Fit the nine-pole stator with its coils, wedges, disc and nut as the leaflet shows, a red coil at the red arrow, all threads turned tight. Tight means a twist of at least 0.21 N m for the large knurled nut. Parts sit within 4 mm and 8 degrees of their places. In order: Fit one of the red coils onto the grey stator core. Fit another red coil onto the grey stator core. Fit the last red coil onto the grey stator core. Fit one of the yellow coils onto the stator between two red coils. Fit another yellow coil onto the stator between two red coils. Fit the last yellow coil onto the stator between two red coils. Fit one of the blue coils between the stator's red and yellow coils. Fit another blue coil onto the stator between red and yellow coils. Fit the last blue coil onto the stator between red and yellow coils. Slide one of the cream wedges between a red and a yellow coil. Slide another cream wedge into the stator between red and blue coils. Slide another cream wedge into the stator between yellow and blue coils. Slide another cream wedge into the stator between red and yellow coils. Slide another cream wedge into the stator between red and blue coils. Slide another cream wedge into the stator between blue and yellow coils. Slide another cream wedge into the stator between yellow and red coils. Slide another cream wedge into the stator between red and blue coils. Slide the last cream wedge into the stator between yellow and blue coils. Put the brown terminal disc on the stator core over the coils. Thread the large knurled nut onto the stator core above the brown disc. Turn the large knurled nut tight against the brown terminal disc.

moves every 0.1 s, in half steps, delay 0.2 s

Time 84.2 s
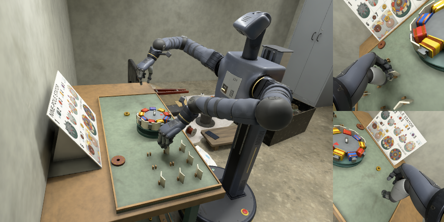C529 R478613535500600500427500431020t515522624i515572626m506544574r490540566l479539559e533572622 L511641432500600500594500533000t515458624i523446625m506447625r490460562l479460556e580566378

L479412532497512503500t501487495i499506498r500500497l501499498e495450516
L465414554498520506500e477450528
L452432572497528510500r500499497l500499498e464462535
L446456583497532513500e453484536
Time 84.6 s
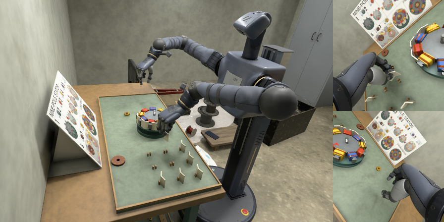C529 R478613534500600500427500431020t515522624i515572626m506544574r490540566l479539559e533571622 L507623439497600499597503524000t515459624i524447625m506447625r490460559l479460554e579556382

L445480584499532514500e447496537
L445494584502532514500r500499499l500499498e446504539
L445500584502534514500e449512538
L444502586502534514500e449516541
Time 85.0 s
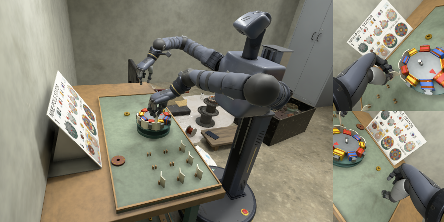C529 R478613535500600500427500431020t515522624i515572626m506544574r490540566l479539559e533571622 L495617457487599500599513500000t515459624i524447625m506447625r490459557l478459552e568554390

L444502586503534515500r499499499e452520541
L446502580503532515500e456520539
L453508568504528514500
L463516552504522511500
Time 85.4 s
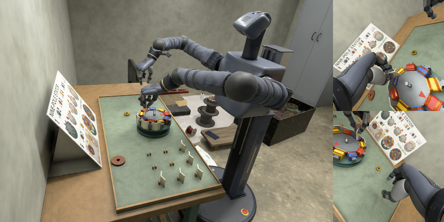C529 R478613535500600500427500431020t515522624i515572626m506544574r490540566l479539559e533572622 L483617476478597505594523476000t515459624i524447625m506447625r490458556l478458551e558557400

L479520529503512505500
L491518511
L499512502502502501500
L500504500
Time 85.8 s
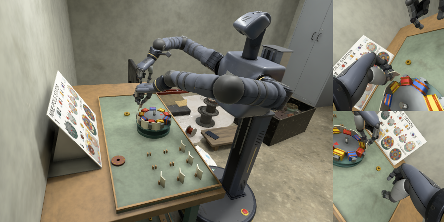C529 R478613535500600500427500431020t515522624i515572626m506544574r490540566l479539559e533572622 L477621484475596509590527467000t515459624i524447625m506447625r490458556l478458551e553562404

hold
hold
L501504498499506502500
L503508497497512500500
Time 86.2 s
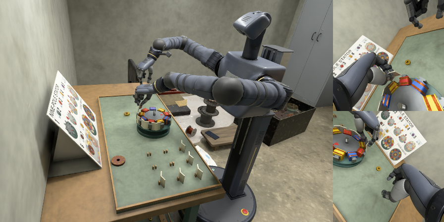C529 R478613535500600500427500431020t515522624i515572626m506544574r490540566l479539559e533572622 L477621484474596510590528466000t515459624i524447625m506447625r490458556l478458551e553563403

L503510497
L501506498
L502506501
hold
